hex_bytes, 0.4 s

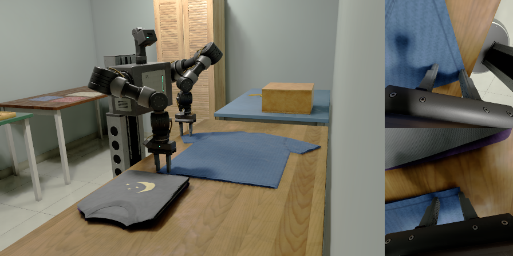R -141 513 1267, 1 100 -1, -92 1 39, 40. L -55 513 1779, 0 100 -1, -92 0 39, 44. Base. Camera 527, -1 26 97, 100 4 0

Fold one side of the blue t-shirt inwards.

7FE7FF7F880D804801AC97FE8027FB8007FA800A27800800800
